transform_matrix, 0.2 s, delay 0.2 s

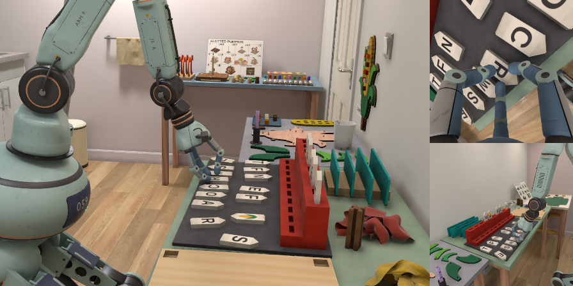R 364 88 768, 45 4 -89, -88 -9 -46, 25, tips 0 -18 145, 19 9 146, -20 9 146. Base. Camera 527 -1133 1204, -12 95 -27, 99 13 2
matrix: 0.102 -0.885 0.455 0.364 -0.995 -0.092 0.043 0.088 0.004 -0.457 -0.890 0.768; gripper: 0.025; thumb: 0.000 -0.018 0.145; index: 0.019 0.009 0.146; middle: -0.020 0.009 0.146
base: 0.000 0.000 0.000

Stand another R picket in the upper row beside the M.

matrix: 0.102 -0.885 0.455 0.364 -0.995 -0.093 0.043 0.089 0.004 -0.457 -0.889 0.772; gripper: 0.009; thumb: 0.000 -0.016 0.144; index: 0.011 0.006 0.143; middle: -0.012 0.007 0.143
